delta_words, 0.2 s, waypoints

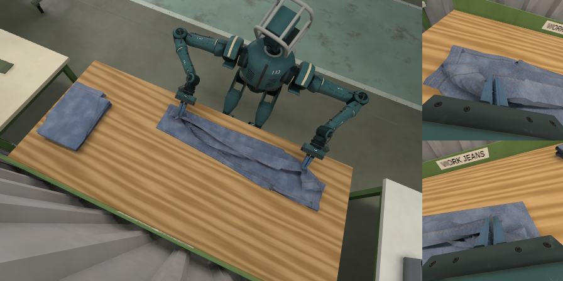R -98 1029 593, -34 53 -78, -92 -1 39, 6. L 586 1019 290, -37 55 -75, -90 -1 44, 4. Base. Camera 1112, 7 92 39, 100 -8 0

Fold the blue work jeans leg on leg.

R right 7 down 13 away 16 tipnear 1 close 2 L right 6 down 15 away 12 tipnear 1 cw 1 close 4
